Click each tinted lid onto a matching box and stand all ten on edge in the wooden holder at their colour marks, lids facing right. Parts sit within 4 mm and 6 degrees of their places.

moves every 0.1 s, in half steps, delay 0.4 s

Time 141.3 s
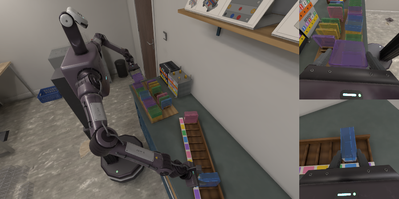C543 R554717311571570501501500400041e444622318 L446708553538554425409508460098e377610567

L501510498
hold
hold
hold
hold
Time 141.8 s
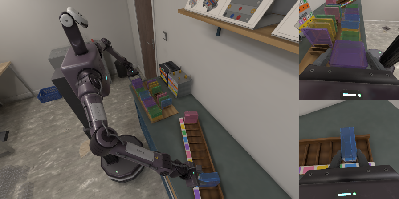C543 R554717311571570501501500400041e444622318 L444719552540545420409508459098e382619566

hold
L497496501
hold
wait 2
R498500499500500500510 L499512497498500499500
R498500499500500500504 L499524497
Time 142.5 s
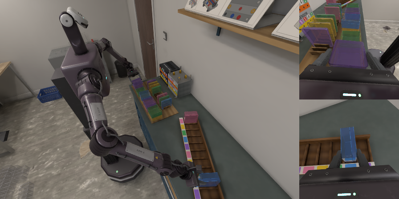C543 R554717311571570501501500400041e444622318 L444719552540545420409508459098e382618566

L498524499
L499518502
L500510506
L503502510
L503502510495500502500
R496496499 L501508504488502504500
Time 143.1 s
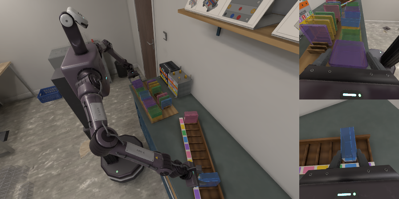C543 R554717311571570501501500400041e444622318 L444724552540545420409508459098e384624565

R484484498 L499512502486502503500
R468468501 L497514501486500503500
R450452508499498497500 L496516499492498504500
R436442518496494492515 L496518499
R432446548493484485500 L498518499504500501500
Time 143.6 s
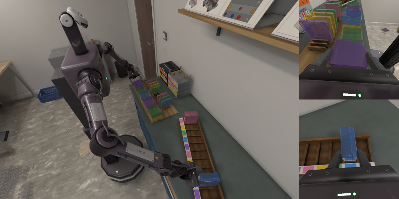C543 R553717310571570501501500400045e443620317 L445726554538541417409504460098e387631562

R437460582489476477500 L498524499508500503500
R449474601487472472500 L497528501
R457480608484470469500 L498530499
R459482609482466466500
R462482607483464464500 L496526499
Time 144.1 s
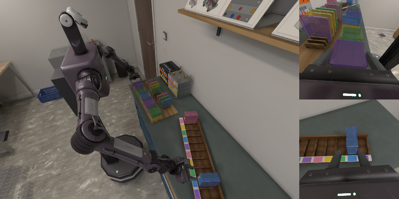C543 R538704318576564504509495401053e436600312 L445728554538537415409500459098e389636560

R464484606481464464500 L496508499502500501500
R463484604481464464500 L496486499497500501500
R461484598482464462500 L498466499
R457484591482464462500 L498448499
R454486588482462462500 L495426496501500498500
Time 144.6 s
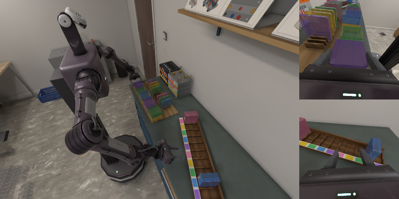C543 R526699345589541521534474409060e436605312 L445729554538538416409501459098e389636560

R456486586484462462500 L498404495
R460490583485466465500 L503396491500498500500
R464490578484468469500 L510398484500496500500
R461490580484468469500e509528512 L519404464498494499500
R456490586482466466500 L532410439498494499500
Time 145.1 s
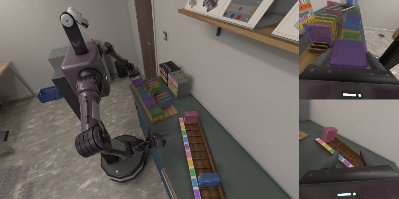C543 R515695372587516547547444432060e435619314 L445716554538537415409500459098e382619566

R455490590481464464500 L545430416500494500500
R451492589481462464500 L555458401500494500500
R451492591483464464500 L560480392500492500500
R450492593483464464500 L562490391501492498500
R450492597482464466500 L562494393499490497500
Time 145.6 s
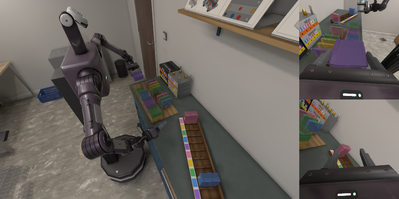C543 R504692396570500571543420458060e437627317 L451690543543537417411500454098e367606566

R450492599482466468500 L560496392498490499500
R453492602484468469500 L561494390500492500500e556520505
R458494606485470469500 L561494390500492500500
R469498606486474474500e539526533 L557496395498492499500
R484498598488480481500e543528541 L553494404499494497500
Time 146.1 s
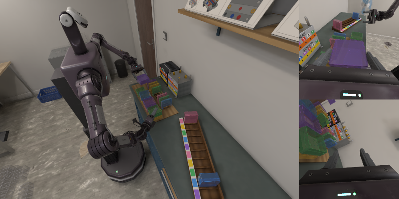C543 R491690422541495591523404484060e441631320 L468686514549537421415500448098e374607567

R496498582493488489500 L542498424501496498500
R501500558 L528498444500496500500
R501498532 L517496466
R498498512498500499500
hold
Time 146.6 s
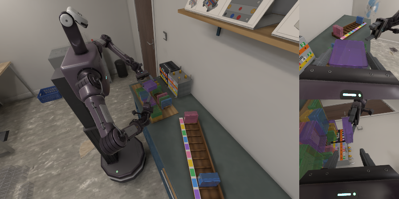C543 R483689450518499598501400499060e450639329 L483685486553537424418500443098e391613567

hold
hold
R501500498
R501500498
R499500496
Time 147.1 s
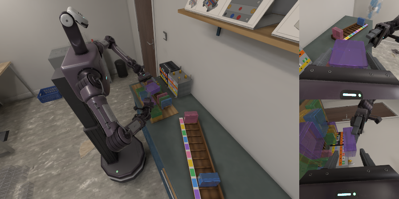C543 R484689457517500599500400500060e451641331 L486684480554537425419500442098e395615566

R499500496
R499500497
hold
hold
R501498522
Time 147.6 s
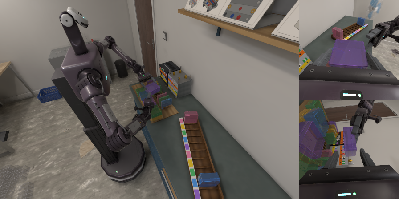C543 R484690456517500599500400500060e451641331 L487685480554537425419500442098e395615566

R504496542
R508496550499500502500
R507498545497500501477
R503498529
R499498508
hold
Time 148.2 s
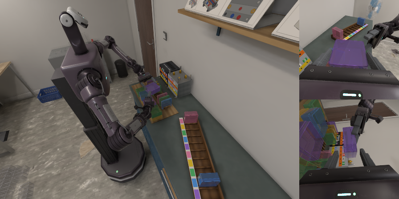C543 R485689462517500599500400500060e454644335 L487685480554537425419500442098e395615566

hold
hold
L499496497498502499512
hold
R497502497500498500507 L496496499
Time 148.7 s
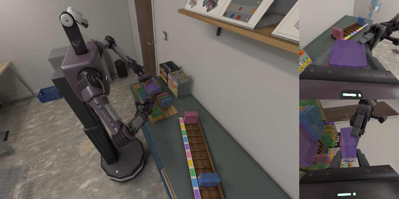C543 R486689468517501599501400501041e455646338 L487685480554537425419500441098e395615566

hold
hold
R499498497500500500500 L498500499500500500500
R501496496 L498500499
R510492483 L498490499
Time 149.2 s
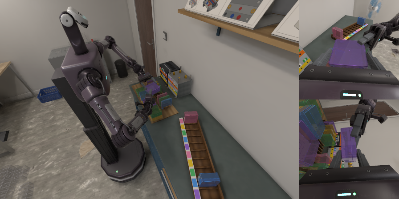C543 R486689468516501599501400501041e455646338 L487684480554537425419500442106e395615566

R523486466502502501500 L498478499
R540480442506510508500 L501468504505500504500
R551476423510520519500 L503468510513502507500
R554478413515530529500 L510486520523504513500
R557480412519536536500e471482468 L515506531530504517500
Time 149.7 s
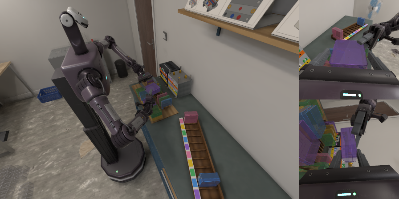C543 R488688465516501599501400501041e454644335 L487683480554537425419500442110e394614566

R556484414522540540500e473484473 L515518535536504519500
R552488419522542540500 L513526534537504522500
R547492421522542540500 L509526533539504522500
R545492423522542540500 L506526530539504522500
R543494422521542542500 L507524528539506520500e571472479
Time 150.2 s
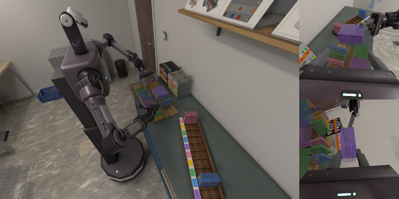C543 R503683443541497591524404486041e446637325 L489680486547556432417502444110e396608567

R540496423521542542500 L506522530539506520500e576466472
R540496425521542542500 L506522530539504522500
R539498427521542542500 L504524529539504522500
R537500426519542541500 L504524529539504522500
R535498425519542541500 L504520529538504520500
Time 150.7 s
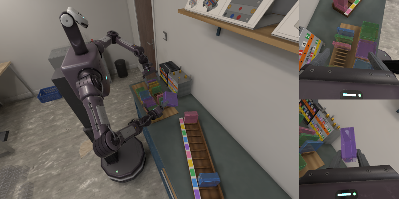C543 R516681421574503568546425453041e441632320 L492687495530585457414505450110e413601562

R533498425521542542500 L504522531538504520500
R533498425521542542500 L504524531539504522500
R534500423521542542500 L504524529539506522500
R535500421521542542500 L504526529538506520500
R538500418520540539500 L503528529538504520500e561512413
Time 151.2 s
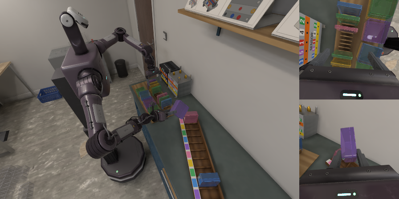C543 R527681400589526537545457422041e439621316 L495694503510599490411504455110e433596549

R539504414518540538500 L499530525534504518500e557510406
R542516419517538536500 L499532521527504514500
R543526433516532531500 L501534515520502509500
R534536463511520523500 L497532509511500506500
R525534490504510512500 L499522504504500501500e510514472
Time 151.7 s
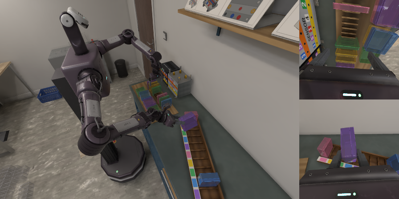C543 R538682378583555510520487403041e439607313 L496702511490596525408501460110e451597526

R510520501 L495514502
R499504502
hold
hold
hold
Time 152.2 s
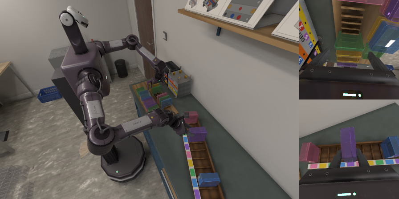C543 R548690366570571500501500400041e444616316 L497710514484591538408500461110e455602516

hold
R497496503
L497500503
hold
R495496502
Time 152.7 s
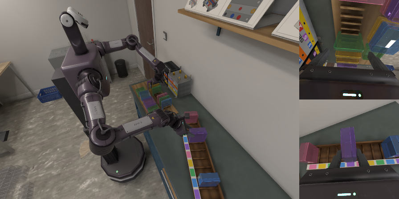C543 R548690366571571500501500400041e444616316 L497710514484591537408500461110e455602517

hold
hold
L497514501
L497532503
L495548502
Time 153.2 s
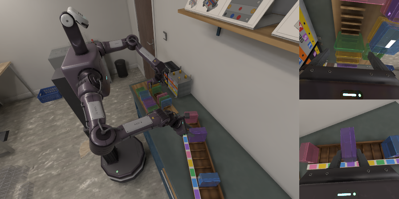C543 R548690366571571500501500400041e444616316 L497710514484591537408500461110e455602517

L495558502
L497552503
L497538503498500499479
L496518501
L496504501
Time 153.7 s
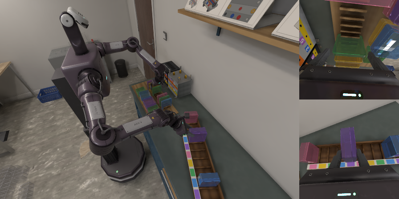C543 R548690366571571500501500400041e444616316 L497718514484591537408500461110e456610514

hold
hold
hold
R499500502 L497494503
R504510501 L497476503
